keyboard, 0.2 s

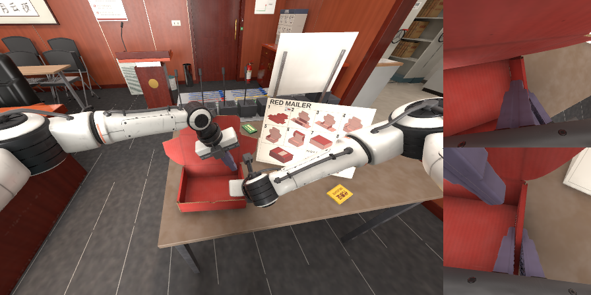R 83 512 338, -4 81 58, 100 0 6, 9. L 43 427 362, 41 90 12, 91 -42 6, 0. Base. Head -4 42. Camera 547, 0 67 74, 100 0 0

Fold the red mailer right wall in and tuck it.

R> x9 L> d24 f8 w2 l1
